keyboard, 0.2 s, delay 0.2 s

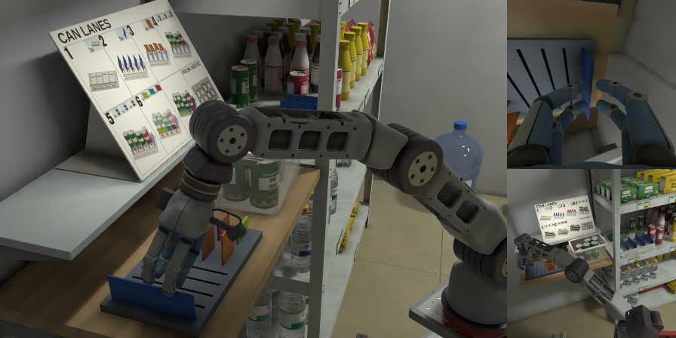R -144 516 674, -38 91 -17, -25 -28 -93, 14, tips 18 -15 146, 18 15 147, -18 15 146, -18 -14 147. Base. Camera 600, 0 44 90, 100 1 0

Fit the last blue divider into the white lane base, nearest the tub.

> a3 f10 x1
